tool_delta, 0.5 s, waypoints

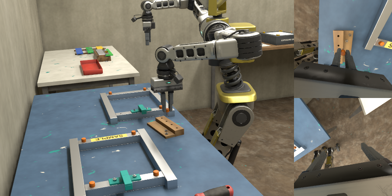R -6 305 2051, 0 100 0, 9 0 100, 110. L 56 436 1217, 0 100 0, -97 0 -25, 14. Base. Camera 533, -1 31 95, 100 5 0

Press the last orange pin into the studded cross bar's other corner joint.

R501500500 L345626499500500500486 B500500500
